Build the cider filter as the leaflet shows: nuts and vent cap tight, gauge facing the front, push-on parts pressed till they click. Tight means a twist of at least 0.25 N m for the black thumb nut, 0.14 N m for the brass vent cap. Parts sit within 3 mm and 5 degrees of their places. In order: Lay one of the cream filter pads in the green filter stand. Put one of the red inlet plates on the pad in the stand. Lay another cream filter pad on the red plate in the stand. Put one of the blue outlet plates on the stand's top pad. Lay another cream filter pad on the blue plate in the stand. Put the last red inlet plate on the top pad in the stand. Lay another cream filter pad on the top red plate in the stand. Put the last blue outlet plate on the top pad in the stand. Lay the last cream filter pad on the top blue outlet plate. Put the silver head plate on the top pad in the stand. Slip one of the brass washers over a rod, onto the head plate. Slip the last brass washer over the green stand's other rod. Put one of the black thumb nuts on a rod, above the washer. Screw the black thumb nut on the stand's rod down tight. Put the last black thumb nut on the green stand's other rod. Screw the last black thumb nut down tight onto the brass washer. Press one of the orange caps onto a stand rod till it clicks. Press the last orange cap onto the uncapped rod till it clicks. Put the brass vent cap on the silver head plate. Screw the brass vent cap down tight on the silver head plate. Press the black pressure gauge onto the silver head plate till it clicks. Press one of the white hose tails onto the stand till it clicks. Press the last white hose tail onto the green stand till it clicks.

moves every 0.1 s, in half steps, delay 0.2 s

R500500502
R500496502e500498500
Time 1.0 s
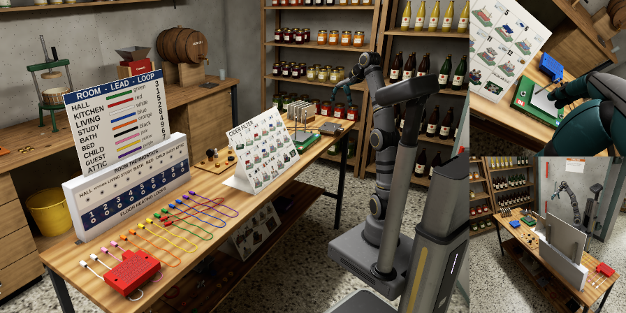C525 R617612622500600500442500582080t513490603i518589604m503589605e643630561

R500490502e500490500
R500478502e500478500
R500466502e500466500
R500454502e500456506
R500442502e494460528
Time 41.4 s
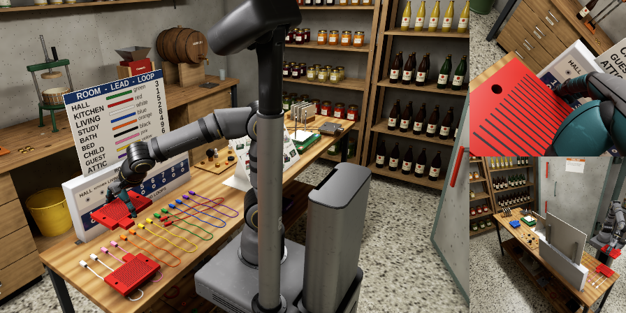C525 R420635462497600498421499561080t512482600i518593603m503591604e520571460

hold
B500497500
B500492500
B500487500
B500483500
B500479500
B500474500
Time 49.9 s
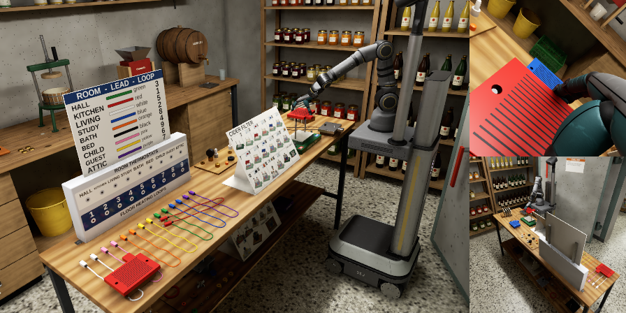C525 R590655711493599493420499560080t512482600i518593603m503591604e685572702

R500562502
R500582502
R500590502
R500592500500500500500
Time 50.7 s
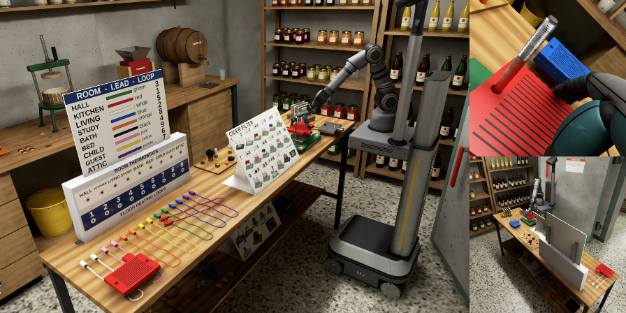C525 R590680710493600493420499560080t512482600i518593603m503590604e671578700

R500522502
R500508502
hold
hold
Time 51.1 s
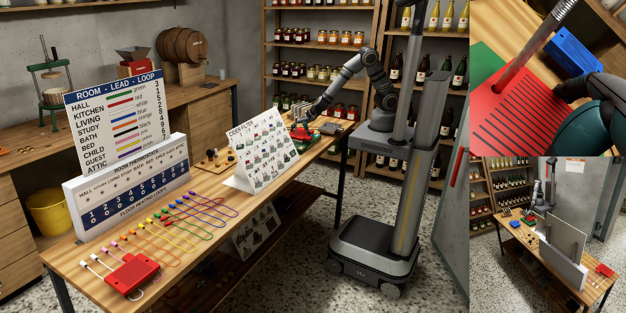C525 R590685710494600493420499560080t512482600i518593603m503590604e667580699

hold
hold
hold
R502500504
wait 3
R500502502t498514504i500492503m500489501
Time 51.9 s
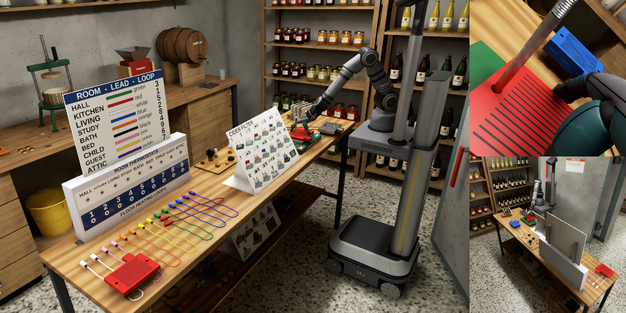C525 R590685711493600493420499560080t512482600i519593603m503590604e667580699

Rt499505502i500497501m500496501
R500494502t500499500i500500499m500501500
R502484502t500498499i500501499m500501499
R500466502t500498499i500501499m500501499
R502454502t499498498i500502499m500502498
R500456502t500496496i500506496m500506496
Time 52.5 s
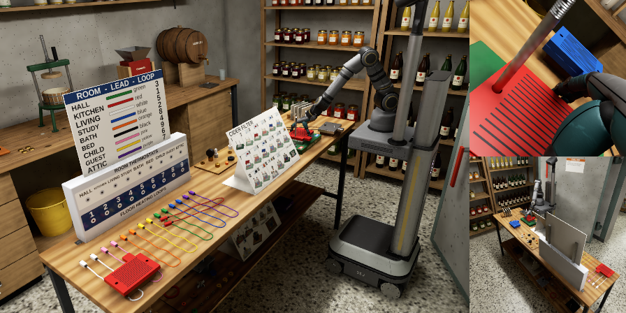C525 R590684711493600493420499560080t512480599i519594601m503593603e668579699

R502466502t500495496i499508495m500509495
R500480502t499498498i499506496
Rt501500500m501505498
Rt501501500m501502499
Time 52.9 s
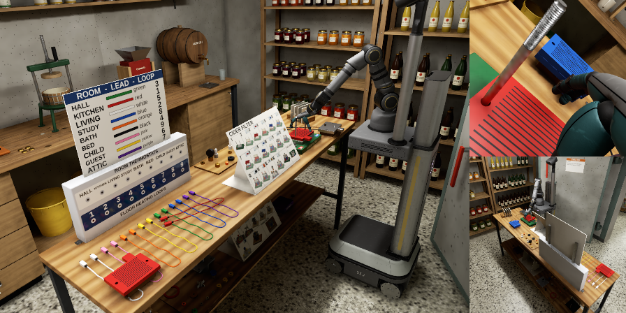C525 R590677711493600493420499560080t512475595i518601597m503599599e673577701

hold
hold
R502486504t500505503i500493504m500494504
R502468506t500511507i500488507m500488507
R508436518500502500500t500511507i500488507m500488507
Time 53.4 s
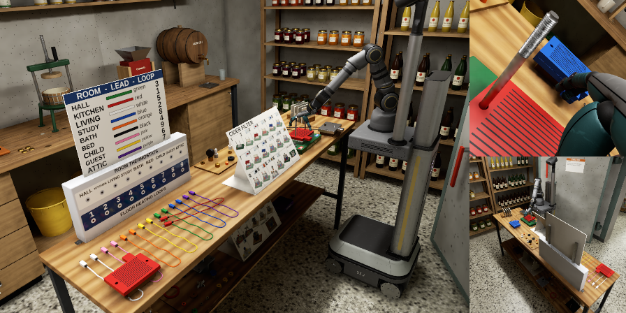C525 R590676711494600493420499560080t513476595i518602596m504602598e673577701

R512412534502504498500t500508505i500489506m500488505
R519398562502508498500t500506503i500489504m500488502
R523400586504510496500t500509502i500489501m500489500
R527416614504512494500t500513502i500490501m500489500
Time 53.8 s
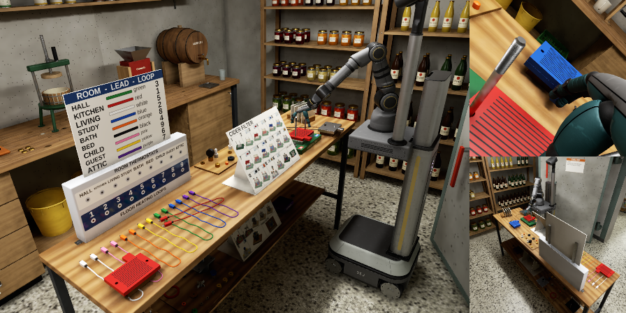C525 R591666714494600494421499561080t513487603i518589604m504588605e682573703

R527438632504512494500t500513501i500490499m500488500
R526462646504512494500i500489500m500488500
R524480654504512496500t500507499i500489500m500488500
R522494658504510496500t500504498i500488500m500488500
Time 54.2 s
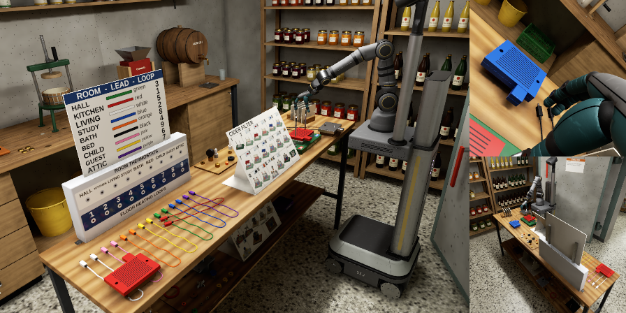C525 R595652733496600496425500567061t513501606i518575605m504574605e688572705

R520504660504510496500t500509500i500488500m500488500
R518512658504510496500t500511500i500488500m500488500
R518518658504510496500t500512500i500489500m500495500
R516524656t500511500i500494500m500494500
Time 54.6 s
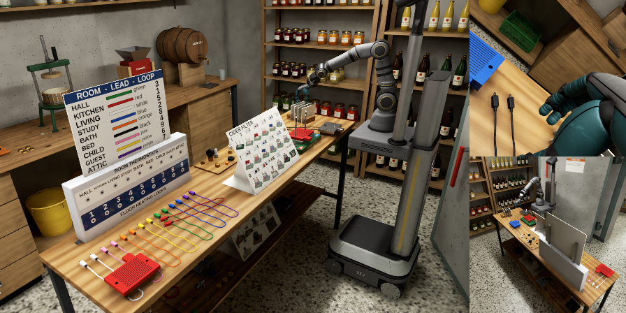C525 R598651759498600498430500571038t513509605i518560605m504559606e682574711

R516528656502506498500t500511500i500496500
R514534656t500504500m500499500
R514538652502504500500t500507498i500493498m500496498
R512542642t500502500i500499500m500499500
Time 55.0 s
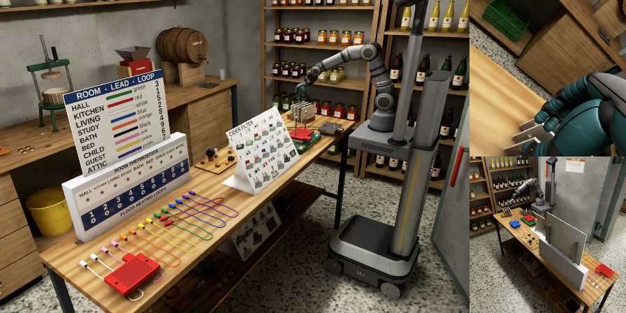C525 R601655786500600499433501574018t513522605i518552606m504552606e675580724

R511544626t500504499i500498499m500499499
R507538594t501513496i500493497m500496498
R503528562t500501500i500502500m500501500
R500514530t500502500i500499500m500500501
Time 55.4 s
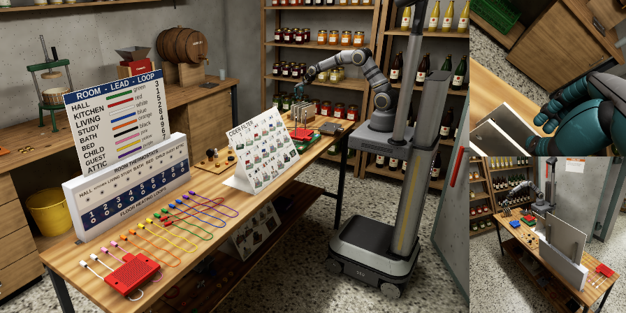C525 R603662810501600499434501575011t513526604i518549605m504551605e671590738

R500506512t501508497i499496498m500497499
Rt502520492i499487495m500493497
Rt499496502i500505502m500502501
hold
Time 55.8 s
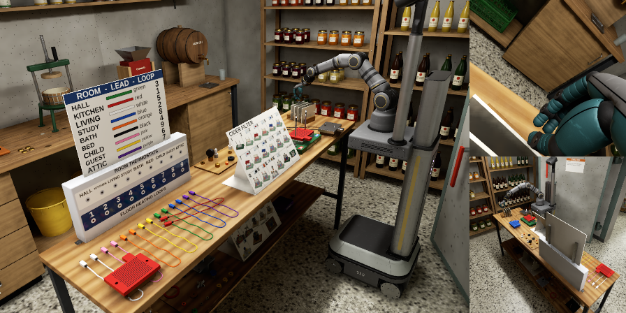C525 R603665815500600500434500575000t514534602i517544603m504548604e670593741

hold
hold
hold
R500498498
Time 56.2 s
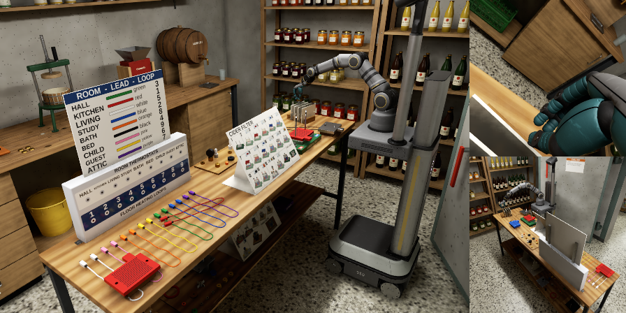C525 R603665815500600500434500575010t512528605i517551606m504551605e670593741

hold
hold
R500500500
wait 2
R500512500
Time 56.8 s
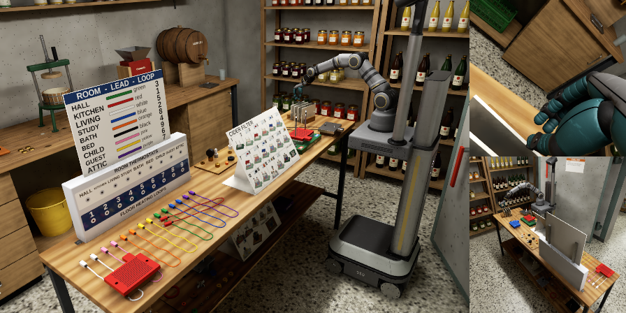C525 R603665815500600500434500575011t512528605i517551606m504551605e670593741

R500524500
R502542500
R502550500
R502546500
R500534500
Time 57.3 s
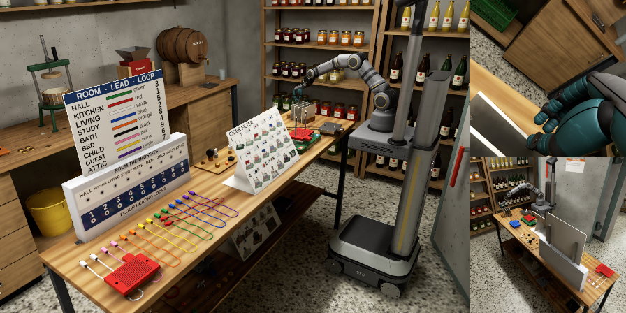C525 R603670815500600500434500575011t512527605i517551606m504551605e669595742

hold
hold
hold
hold
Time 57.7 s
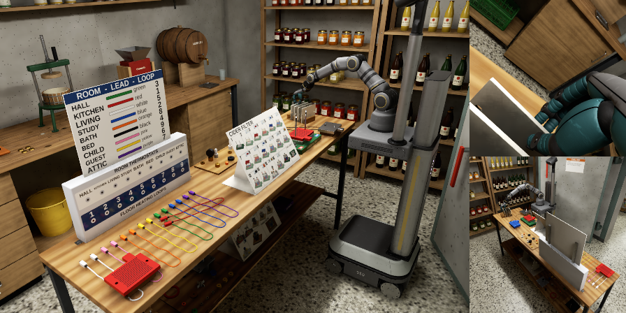C525 R603675815500600500434500575011t512527605i517551606m504551605e668596743

Rt500507500i500494500m500495500
hold
Rt500507500i500493500m500494500
Rt500506499i500494499m500494499
R502496502t501507498i500494498m500498499
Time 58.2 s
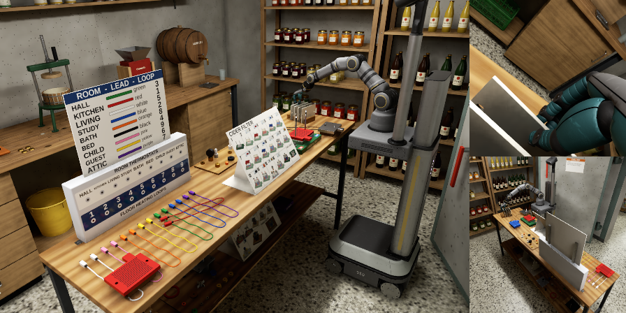C525 R603675815500600500434500575002t512532605i517547606m504547606e668596743

R502490502t502518493i499488495m500495497
R498470502500498498500t504528486i498483491m500493495
R490444500502496498500t504530484i498480490m500491495
R476416498506490494500t504530484i498479490m501490495
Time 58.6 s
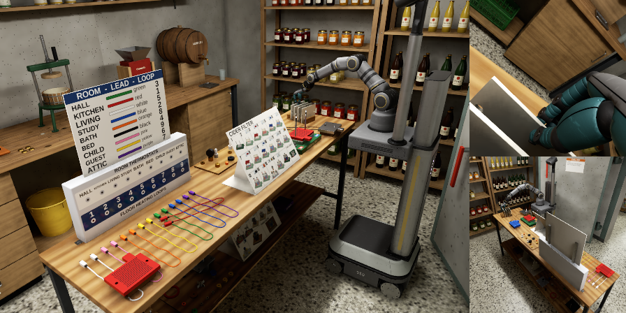C525 R603674815500600500434500575000t512534605i518545606m503546605e669596743

R462398494514480486500i497479489
R450396487522464478500
R442404479532450468500
R442416469538442464500
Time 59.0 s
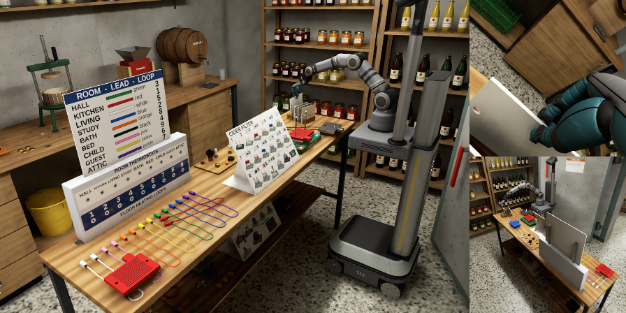C525 R597658814507600507426500568000t512535605i518544606m505546605e668594739

R444424459542438460500
R449428447542436460500
R453432437544436458500
R457436426544436458500
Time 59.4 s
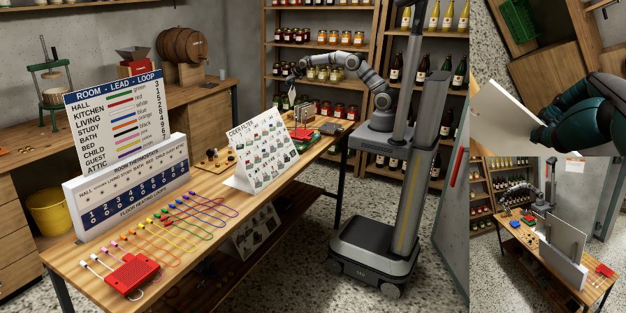C525 R588645809520592535408506538000t512535605i518544606m505546605e664593735

R465444414544436458500
R473452400542436458500
R481460390542436460500
R489468378542436460500
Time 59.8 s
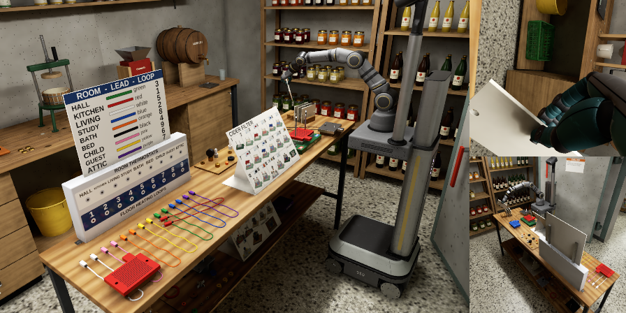C525 R582634796521573565403523505000t512535605i518544606m505546606e665587726

R497478370542436458500
R507488360542436458500
R516498354542436458500
R526508348540436458500t506529484i498480490m499489494
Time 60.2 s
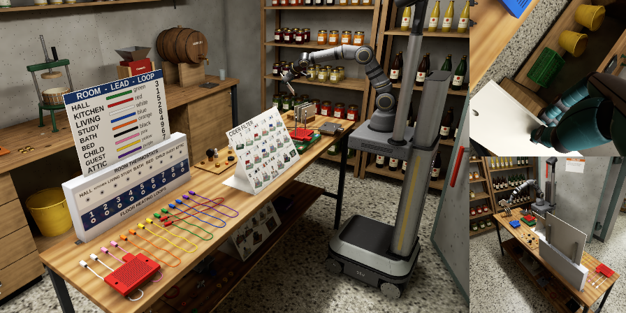C525 R581629775506550587415547478000t512535605i518544606m505546606e672579715

R532518344540436458500
R538528344540438458500
R544536346542438460500
R548542353542438460500
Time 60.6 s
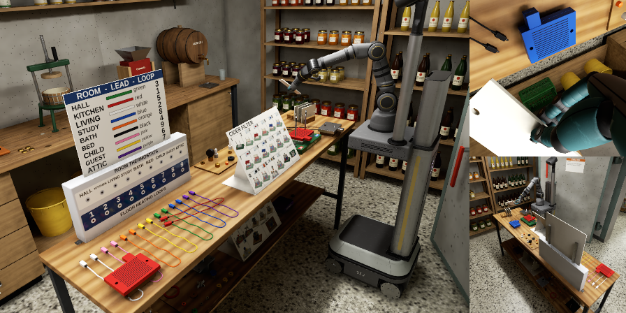C525 R585630749479528594440572465000t512535604i518545606m503546606e682573706

R550548359542438460500
R549554369542438458500
R549560381542436458500
R545562398540438458500
